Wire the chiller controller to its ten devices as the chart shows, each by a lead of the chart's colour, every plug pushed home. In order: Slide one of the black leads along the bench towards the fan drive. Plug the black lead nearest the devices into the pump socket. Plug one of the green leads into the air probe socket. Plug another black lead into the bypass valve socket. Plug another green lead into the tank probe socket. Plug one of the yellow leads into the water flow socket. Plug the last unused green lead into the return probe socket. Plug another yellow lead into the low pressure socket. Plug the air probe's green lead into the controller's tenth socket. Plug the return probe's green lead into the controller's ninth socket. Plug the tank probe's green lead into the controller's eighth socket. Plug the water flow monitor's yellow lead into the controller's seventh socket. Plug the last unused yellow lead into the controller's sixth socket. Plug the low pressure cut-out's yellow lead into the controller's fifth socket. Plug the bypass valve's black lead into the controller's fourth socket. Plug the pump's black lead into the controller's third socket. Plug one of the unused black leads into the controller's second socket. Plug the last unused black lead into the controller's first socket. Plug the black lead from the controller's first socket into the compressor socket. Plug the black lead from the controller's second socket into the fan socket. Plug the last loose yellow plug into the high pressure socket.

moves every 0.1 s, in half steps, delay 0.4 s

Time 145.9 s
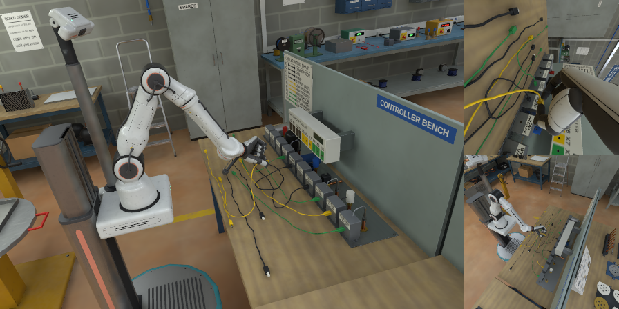C528 R530703589578562511486499599000t524551654i526581657m509565589r485561579l468560572e431574534

R529514512
R514506504502498499500
R506500500
Rt502513494i503485492m500500499l501500500
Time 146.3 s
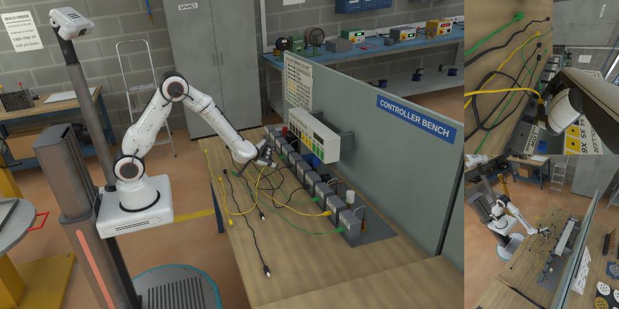C528 R541711597577562516479501598000t524551654i526581657m509565589r485561579l468560572e443583538

R499498498t502509496i502490494m500500498r500501498l501500499
Rt501507497i501492495m500500499r500501499
hold
Rm500500501l501500501
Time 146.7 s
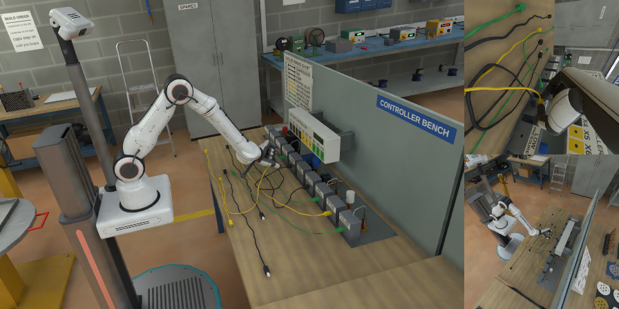C528 R543712598577561517478501598000t525551654i526581657m509565589r485561579l468560572e444585538

R497498497
hold
hold
R506504492
